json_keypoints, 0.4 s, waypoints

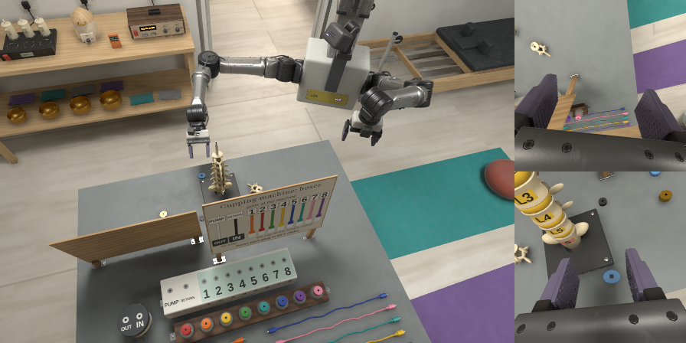R 593 -518 147, 78 25 -58, 30 -96 -1, 58. L 560 80 393, 0 0 -100, 0 100 0, 94. Base. Camera 1340 -191 1258, -54 -5 -84, -18 98 5
{"right": {"points": [499.7, -547.7, 216.6, 581.8, -481.1, 147.8, 604.7, -555.3, 147.2]}, "left": {"points": [560.2, 79.7, 513.3, 560.2, 136.6, 393.2, 560.3, 22.6, 393.3]}, "base": [0.0, 0.0, 0.000]}

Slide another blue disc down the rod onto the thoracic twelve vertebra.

{"right": {"points": [490.9, -549.3, 115.9, 582.8, -488.7, 54.4, 599.9, -564.4, 54.3]}, "left": {"points": [560.1, 79.8, 513.0, 560.1, 136.7, 393.0, 560.2, 22.7, 393.1]}, "base": [0.2, 0.1, 0.000]}
